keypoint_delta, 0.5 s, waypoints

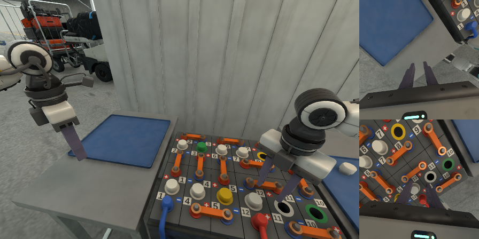R 257 386 236, 2 100 1, 56 0 -83, 45. L -296 312 306, 0 100 0, 73 0 -68, 30. Base. Camera 463, 0 54 84, 100 0 0

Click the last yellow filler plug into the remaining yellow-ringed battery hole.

R619498517511498513517498505 L500500500501500500501500500 B500500500
